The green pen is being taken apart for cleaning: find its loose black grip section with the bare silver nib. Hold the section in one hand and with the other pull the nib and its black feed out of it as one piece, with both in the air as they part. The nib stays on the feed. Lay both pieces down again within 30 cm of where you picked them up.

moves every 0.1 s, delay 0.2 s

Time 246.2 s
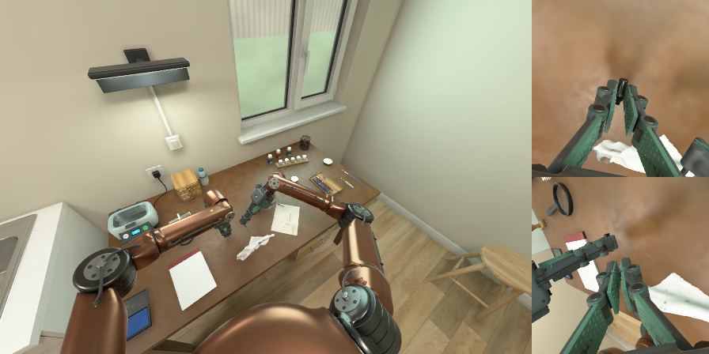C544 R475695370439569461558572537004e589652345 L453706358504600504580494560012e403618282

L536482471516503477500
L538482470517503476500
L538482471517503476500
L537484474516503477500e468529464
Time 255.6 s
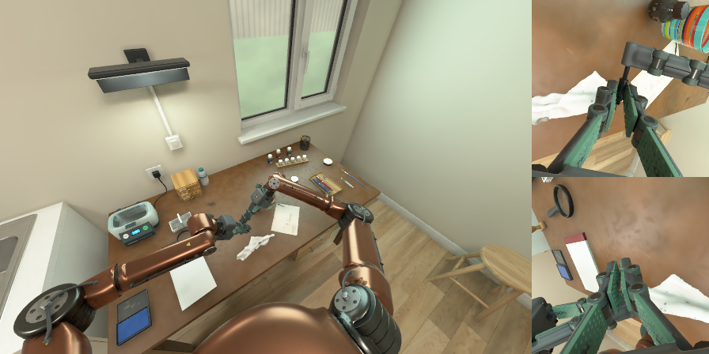C544 R475695370439569462558572538004e589652345 L477694358552576538565435540012e383631267

hold
L498500501
L499500500
L500500499
L500499499
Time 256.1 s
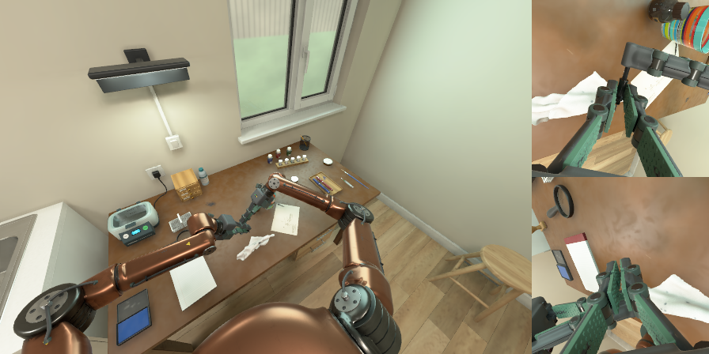C544 R475695370439569462558572537004e589652345 L477694358552576538565435540012e383631267

L501499498
L501499498
hold
hold
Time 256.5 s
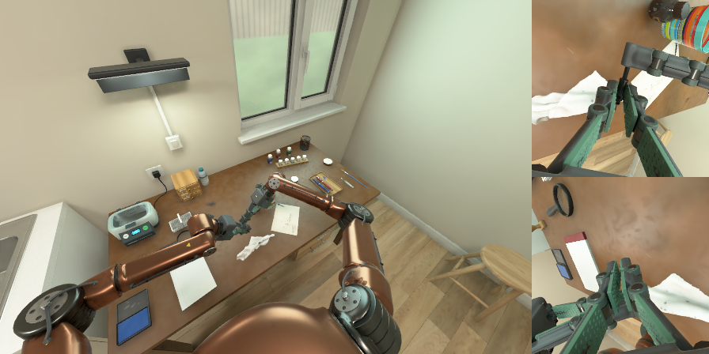C544 R475695370439569461558572537004e589652345 L478694357552576539565436540012e383631266

hold
hold
hold
L501499499
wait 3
L500499501
L499500502
L498499502
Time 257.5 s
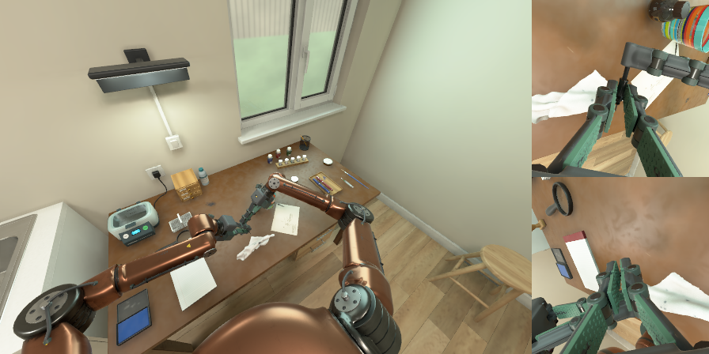C544 R475695370439569461558572537004e589652345 L478694357552576539565436540012e383631266

L498499503
L497499503
L497499504
L497500504
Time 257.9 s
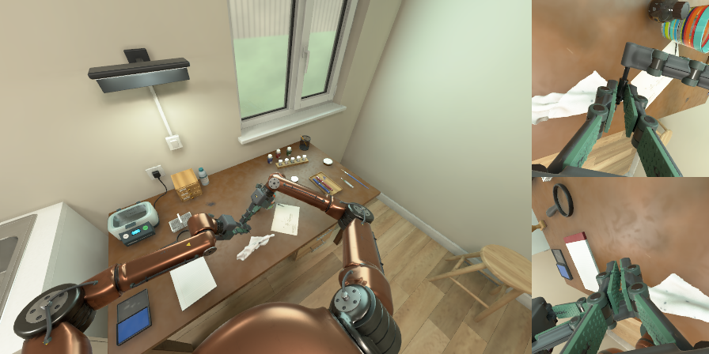C544 R475695370439569462558572538004e589652345 L478694358552576538565436540012e383631267

hold
hold
L497499503
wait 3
L496499504
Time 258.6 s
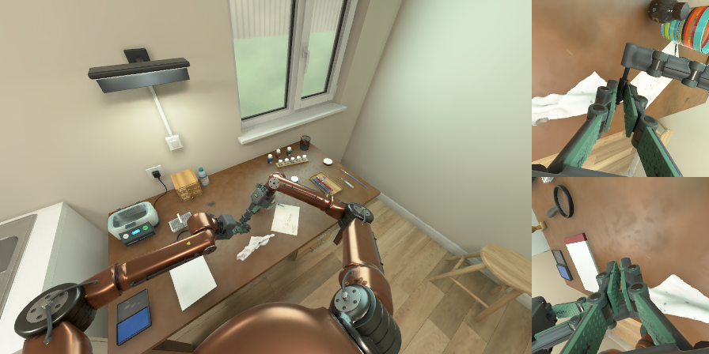C544 R475695370439569462558572538004e589652345 L477694358552576538565435540012e383630267

hold
L496499505
hold
hold
hold
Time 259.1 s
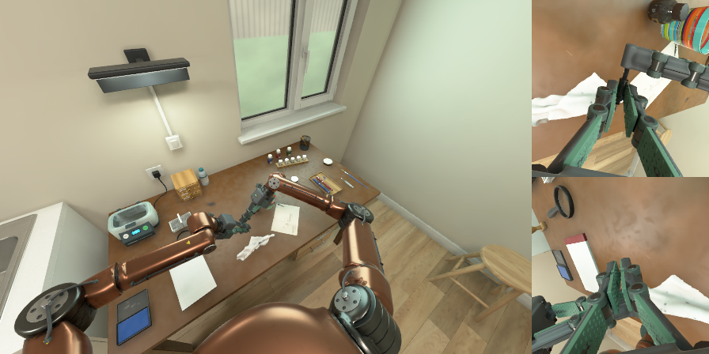C544 R475695371439569462558572538004e589652345 L477694359552576538565435540012e384630267

hold
L496500503
L496500504
L495500505
hold
L496499505
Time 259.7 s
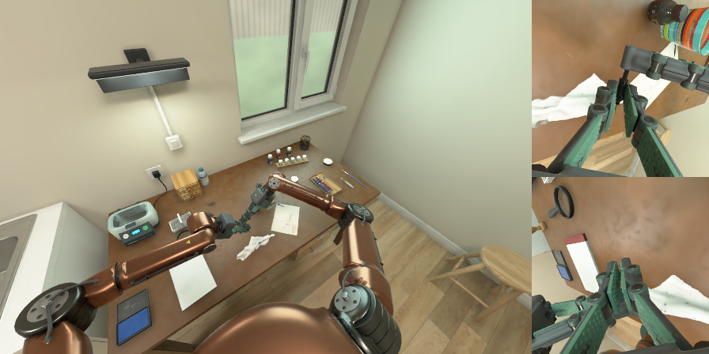C544 R475695371439569462558572538004e589652345 L477694359552576538565435540012e384630267

hold
hold
L496499503501499501500
hold
hold
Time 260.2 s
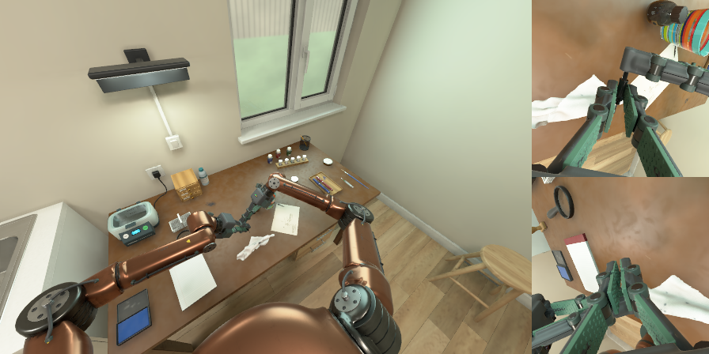C544 R475695371439569462558572538004e589652345 L477694359552576538565436540012e384630267

L496499505
L495500506
L495499507
L494499507
L494499507
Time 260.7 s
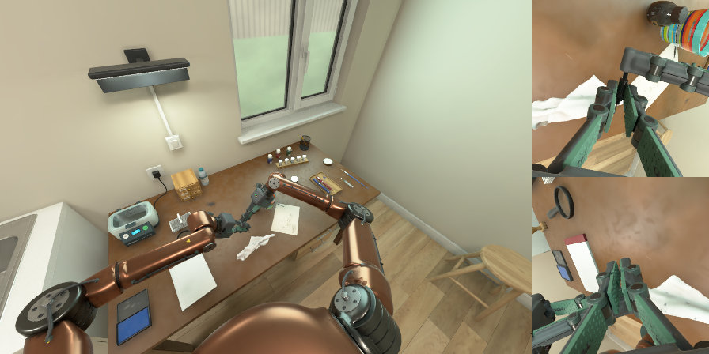C544 R475695371439569463558572538004e589652345 L477694360552576538565436540012e384630267

L493499507
hold
hold
hold
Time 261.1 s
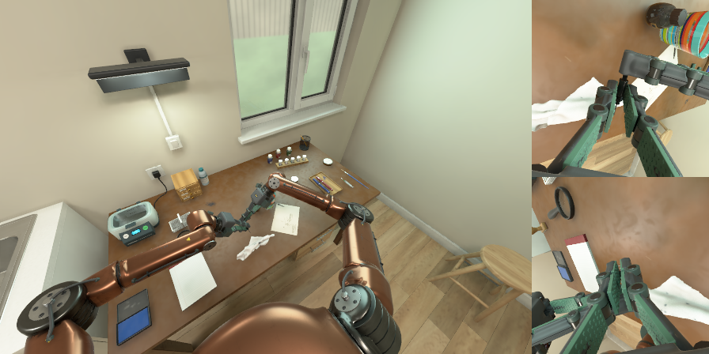C544 R474695371438569463558572538004e589652345 L476694361552576538565436540012e384630268

L494499505
L494499506
L493498506
L493498506
L492498507
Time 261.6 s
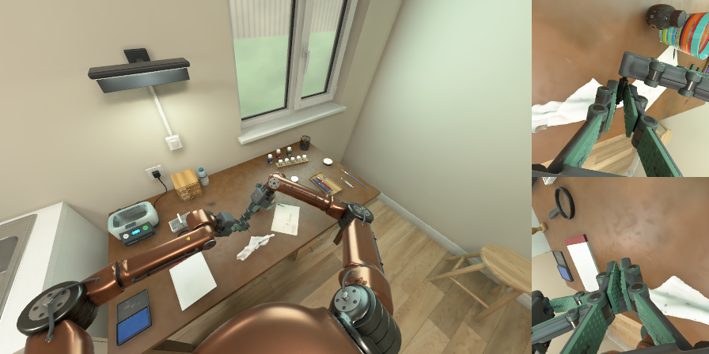C544 R474695371438569463558572538004e589652345 L476694361552576538565436540012e384630268

L492498507
hold
hold
hold
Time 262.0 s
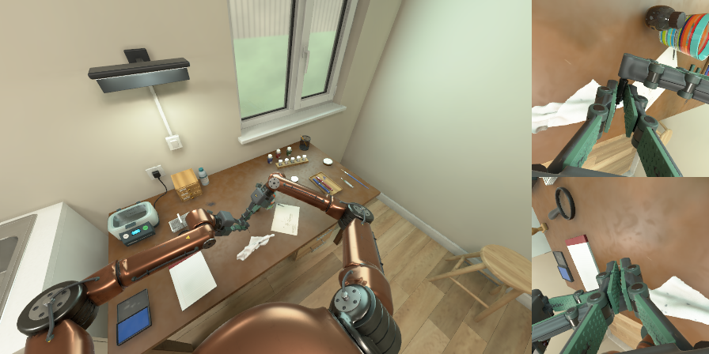C544 R474695371438569463558572538004e589652345 L475694362553576537565436540012e384630268

L493498506
hold
L492498507
L492498507
hold
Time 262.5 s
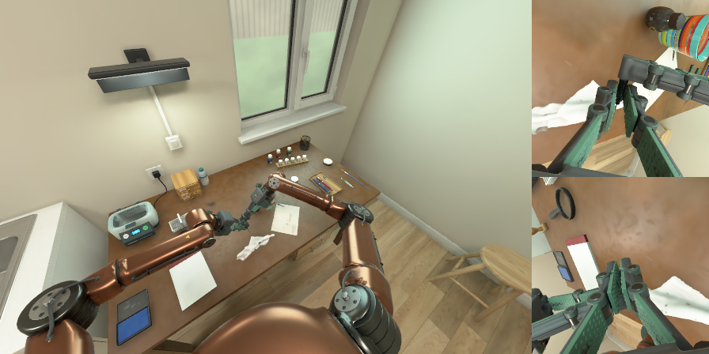C544 R474694371438569463558572538004e589652345 L475694362553576537565436540012e384630268

L493498506
hold
hold
L493498506
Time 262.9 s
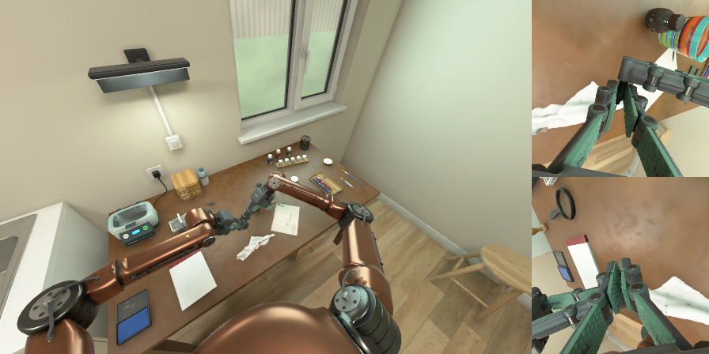C544 R474694371438569463558572538004e589652345 L475694362553576537565436540012e385630268

hold
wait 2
L495499503
L498499500
L501500497
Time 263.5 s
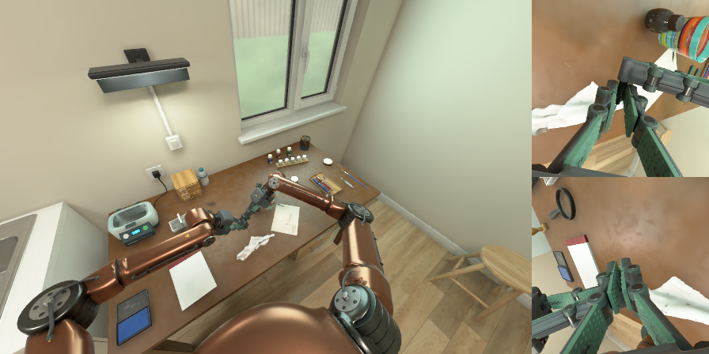C544 R474694371438569463558572538004e589652345 L474694362553576537565436540012e385630268

L502500496
L502500497
hold
hold
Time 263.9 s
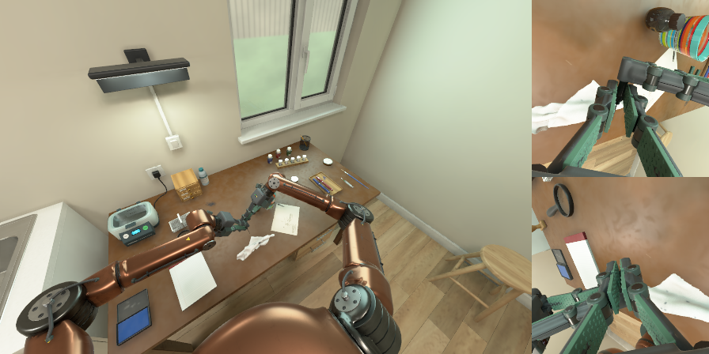C544 R475695370439569461558572538004e589652345 L475694361551577539565436540012e384630267

hold
R498500501
R497500504
R496500506
R495500507
R495500508
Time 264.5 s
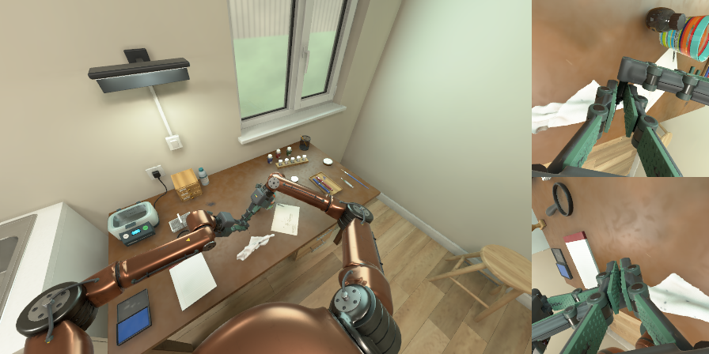C544 R474695370440569461558572538004e588653345 L475694361551577539565436540012e384630267

R494499510
R493499511
R493498512
hold
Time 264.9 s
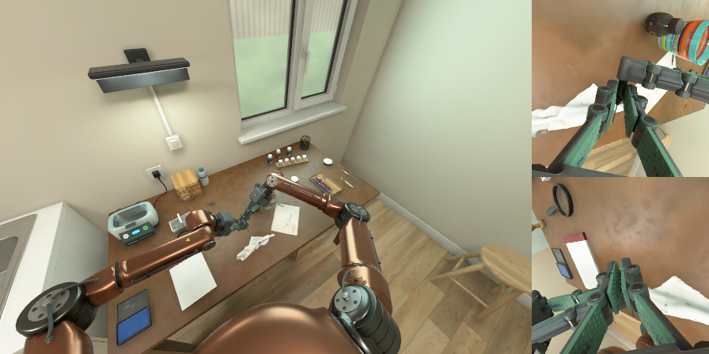C544 R473695372440569460558572537005e585653346 L474694362550577540565436540012e384630267

hold
hold
hold
R500499500501501501510
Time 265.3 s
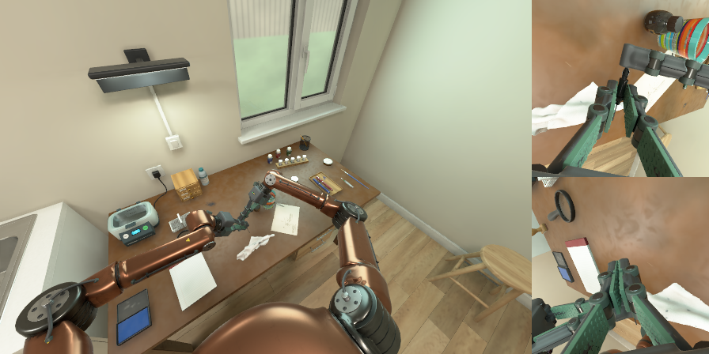C544 R472695374440569461558572537000e584653347 L475694362551576540565436540012e384630267

R501499499501501501507
R502499497
R503499496500500500500
R504500494
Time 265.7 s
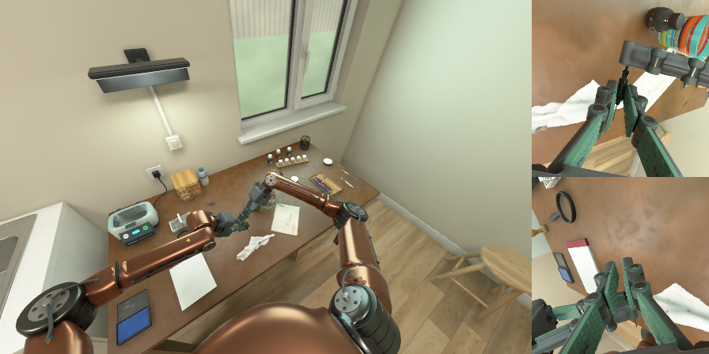C544 R472695374439569462558572538013e585653346 L475694361551576539565436540012e384630267

R505500492500500500496
R506500491
R505499492e508496498
R504499494
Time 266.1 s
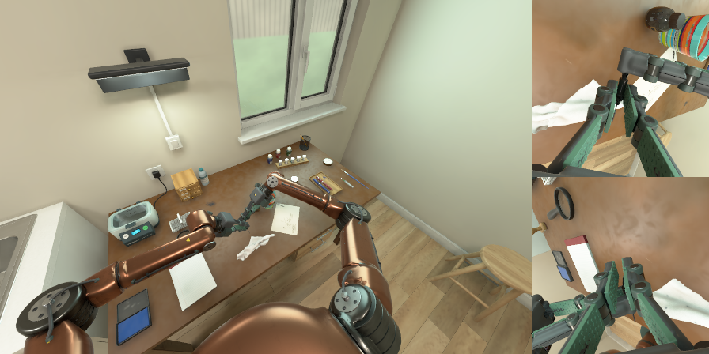C544 R474695371439569462558572538008e588653345 L475694361551576539565436540012e384630267

R503500495
R502500497
hold
hold
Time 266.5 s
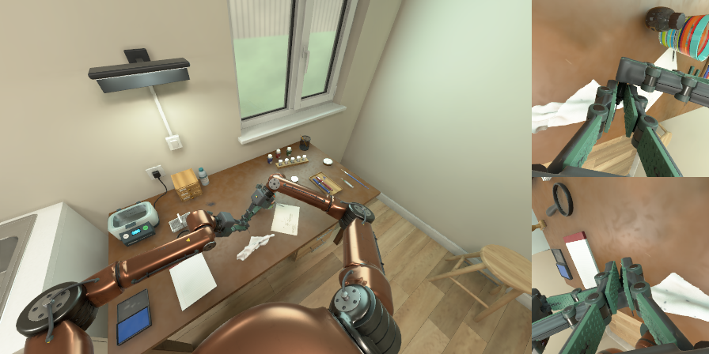C544 R475695369439569462558572538008e590652345 L475694361552576539565436540012e384630267

R500499499500500500492
hold
hold
hold
hold
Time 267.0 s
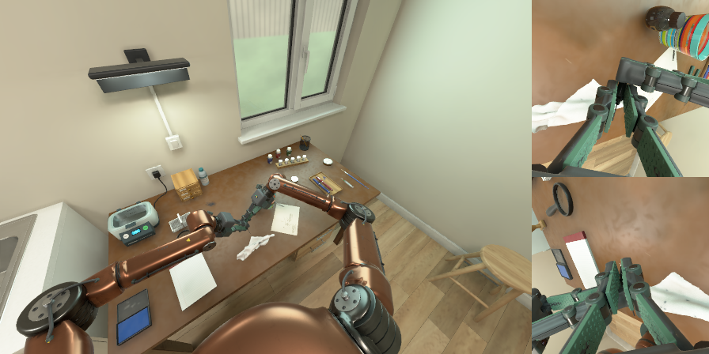C544 R475695369439569462558572538005e590652345 L475694361552576539565436540012e384630267

hold
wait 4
R499500500
R498501502
R496500503
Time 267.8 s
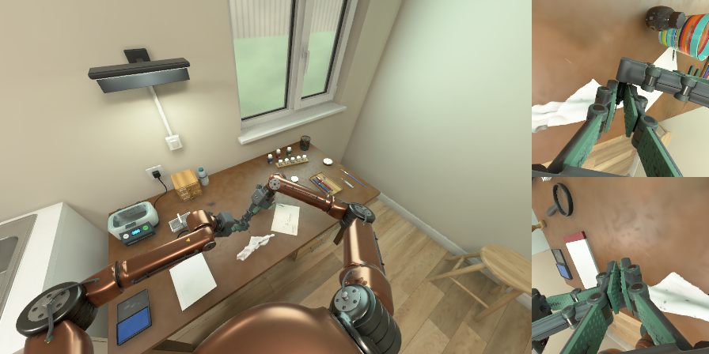C544 R475695369439569462558572538004e590652345 L475694361552576539565436540012e384630267

R496499505
R495498505500500500500
R495498505
hold
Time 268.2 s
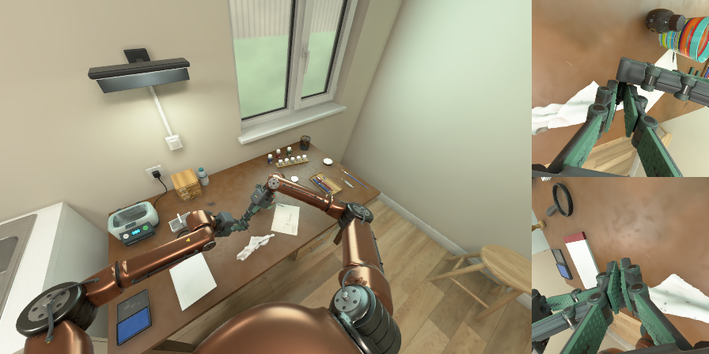C544 R474695370439569461558572537004e588652345 L475694362551576540565436540012e384630267

R497499504
hold
hold
R497498504
R496498505
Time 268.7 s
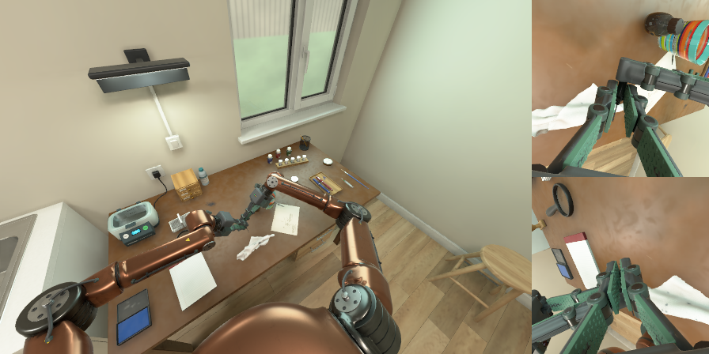C544 R474695371440569460558572537004e587652346 L474694362550577540565436540012e384630267

R496497505
R496497506
hold
hold
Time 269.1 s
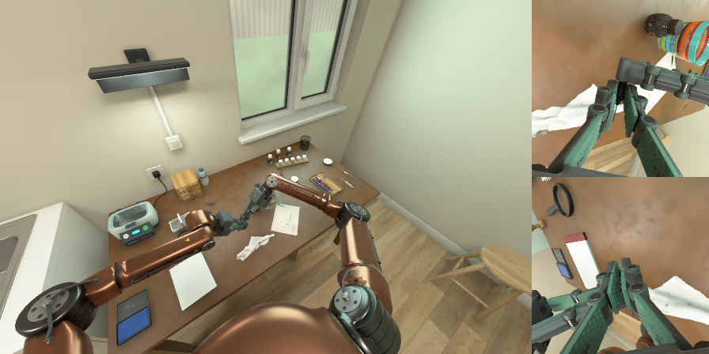C544 R473695371440569460558572537004e586652346 L474694362550577540565436541012e384630267

hold
R498498503
R499499503 L506501494499502498500
L506501494502502494500
R498498503 L505502494505501490500
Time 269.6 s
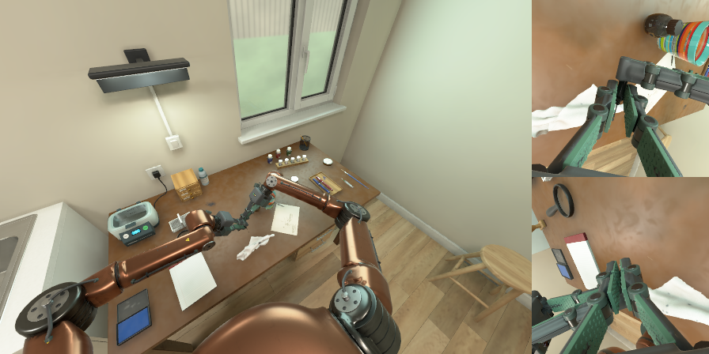C544 R473695371440569460558572537004e586652346 L474694362550576540565436540012e384630267

L504502494508501486500
L503502494508502486500
L504502495505502490500
L504501495
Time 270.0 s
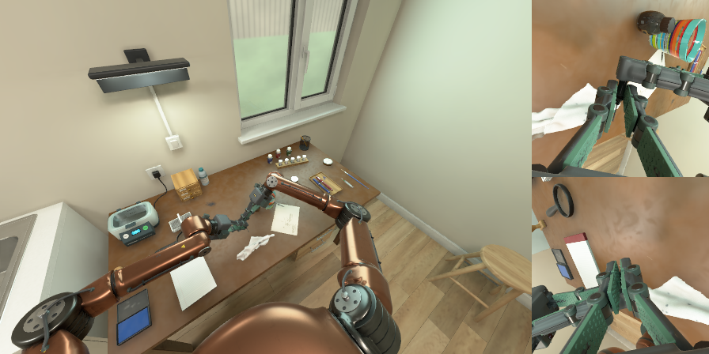C544 R473695371440569460558572537004e587652346 L474694362560565546556424534012e380638261

L505501495500501498500
hold
hold
R501499500501501501510
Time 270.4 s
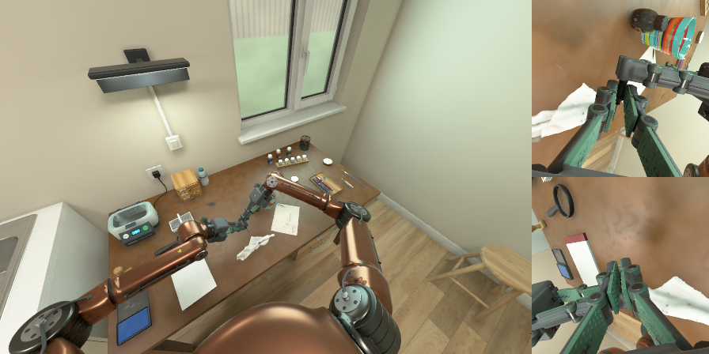C544 R473695371440569460558572537004e587652346 L474694362563562548553421532012e379640259

R504500498501501501503
R506501494
R505501493 L500499500
R503501495
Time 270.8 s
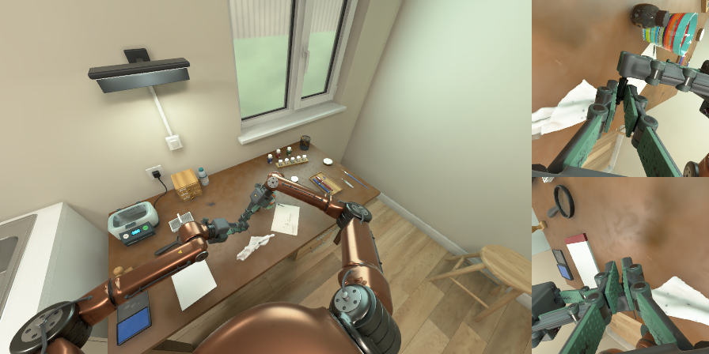C544 R474695370439569461558572538008e588652345 L475695361564561547553421532012e379641259

hold
hold
R501500499500500499492
hold
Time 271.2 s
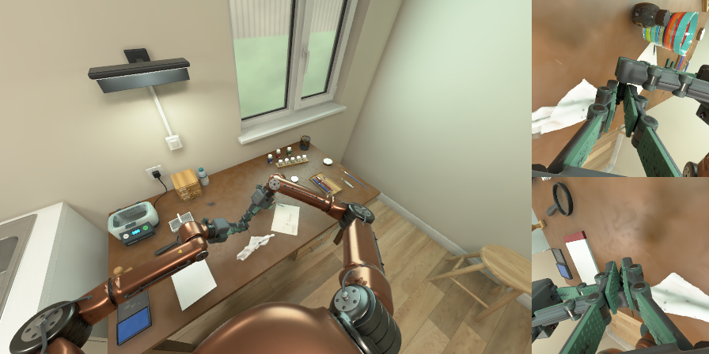C544 R475695369439569462558572537008e590652345 L475695361564562546553421532012e379640259

R501500499
hold
hold
hold
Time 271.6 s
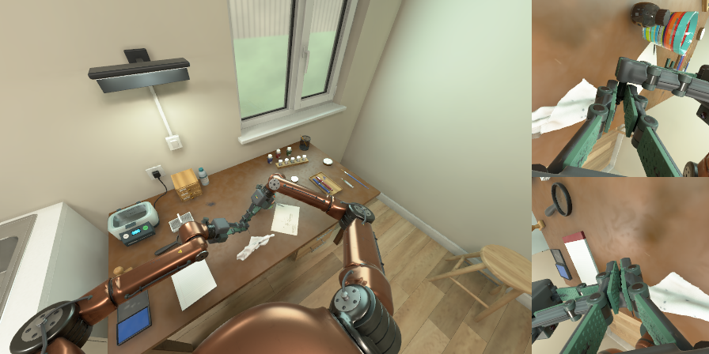C544 R475695369439570462559572537004e590652345 L475695361564561546553421532012e379640259

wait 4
R499499501 L499500500503500495500
R498499502 L499501500507500490500
R497499503 L498502499509500486500
R497499502 L499502498510501485500
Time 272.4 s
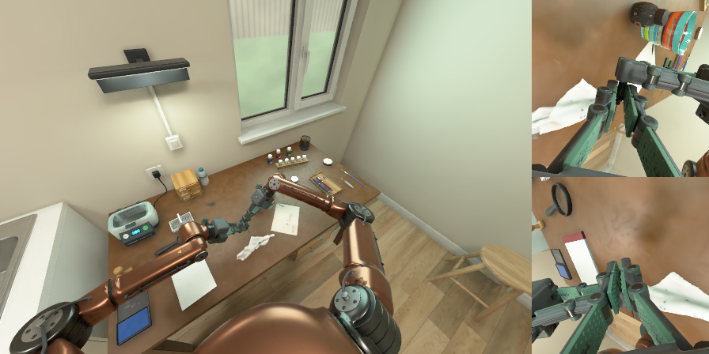C544 R475695369439570462559572537004e589652345 L475695361567556548548418529012e378643257

R498499502500500501500 L500502498510501484500
L501503498510501485500
L501502498507500489500e502526487
hold
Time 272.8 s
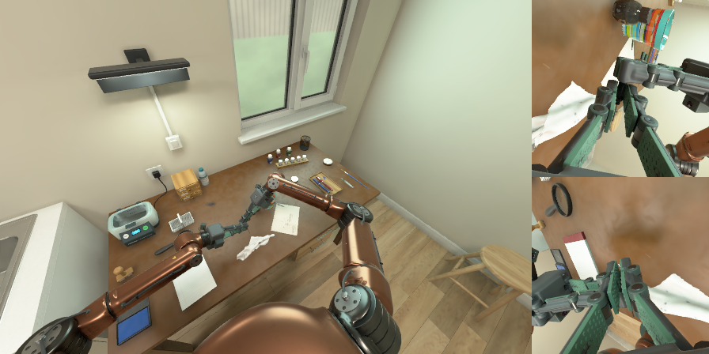C544 R474696370439569461558572538004e588652345 L474696361576536554532407518012e377653251

R500498501
hold
hold
R497499503
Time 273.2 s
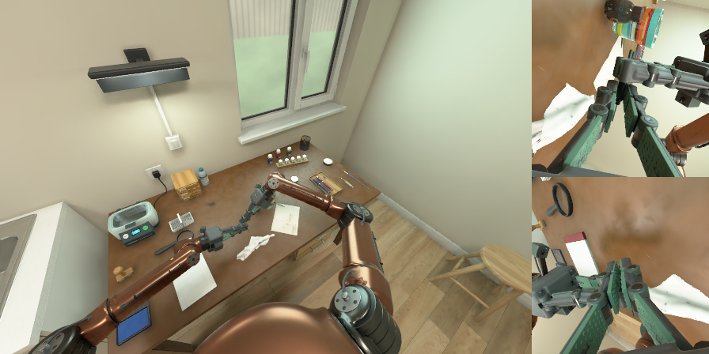C544 R474695370439569461558572537004e589652345 L474695361577530556527405515012e377656249

R496498505
R494497507
R494497508
R495497507
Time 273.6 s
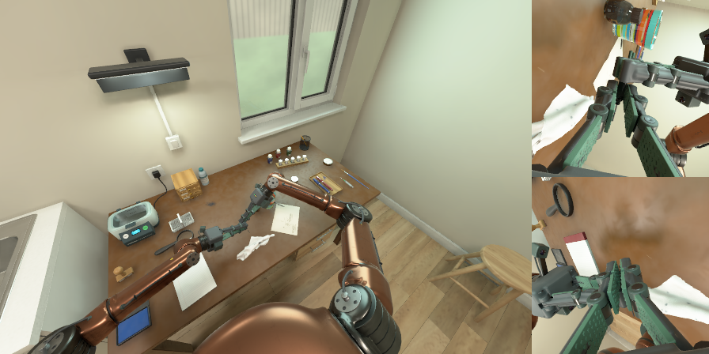C544 R474695370440569460558572537004e587652346 L473695361577530556527405514012e377655249

hold
hold
hold
R496497506
R496497507
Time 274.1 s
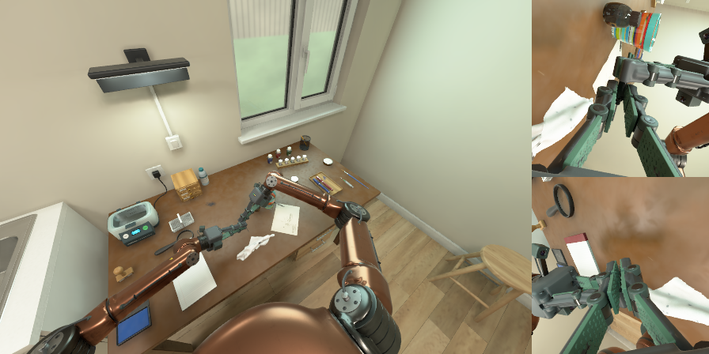C544 R473695371440569460558572537004e586652346 L473695362577530557527405514012e377655249

R496497507
hold
L507502493
hold
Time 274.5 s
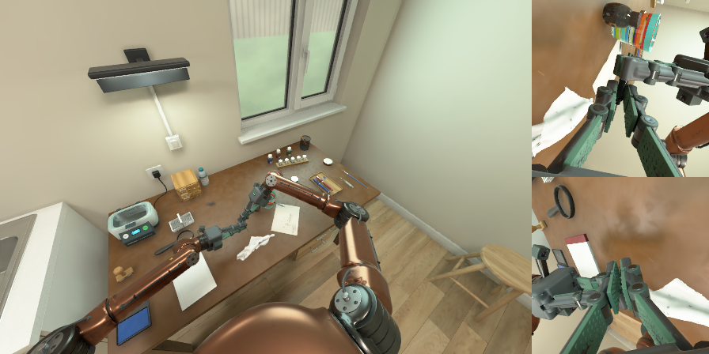C544 R472695372440569460558572537005e585652346 L473695362576530557527405514012e377655249

hold
R501499500
R504500495500501500510
R506501493500500500506
